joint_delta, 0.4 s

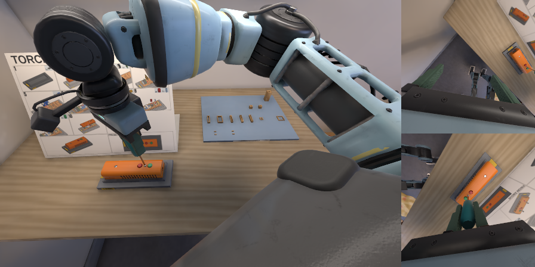R joints 137 20 -87 101 102 -95 -28, 472 -37 141, 0 0 -100, 94 34 0, 25. L joints 156 54 -91 103 114 -109 53, 469 289 265, 0 0 -100, 0 -100 0, 110. Torso joints 274. Base. Head -34 48. Camera 219 -44 413, 55 -38 -74, -56 -83 0

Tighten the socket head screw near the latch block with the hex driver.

R531502467498526529973476 L503499501498501498500500 T498 B500500500
